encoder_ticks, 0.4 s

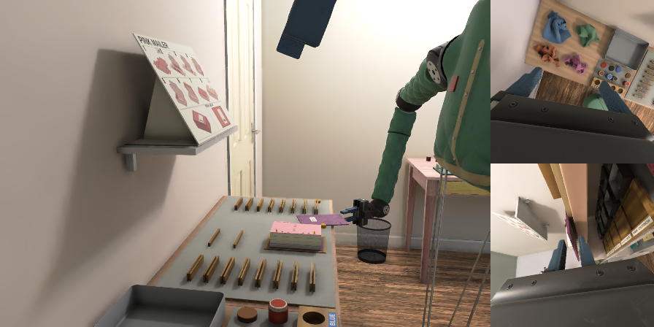R joints -26 78 -49 96 51 69 -94, 334 -557 11, 83 56 0, 0 0 -100, 24. L joints 32 110 -28 104 105 -70 7, 587 761 605, 36 2 -93, 4 -100 0, 110. Torso joints 870. Base. Camera 599 1050 573, 9 -97 -21, -100 -9 -1
1748,2939,1487,3141,2625,2833,976,24,2416,3301,1724,3233,3242,1253,2128,110,870,0,0,2048

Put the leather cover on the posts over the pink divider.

1767,2932,1496,3143,2622,2803,986,24,2418,3302,1722,3234,3243,1254,2127,110,870,0,0,2048
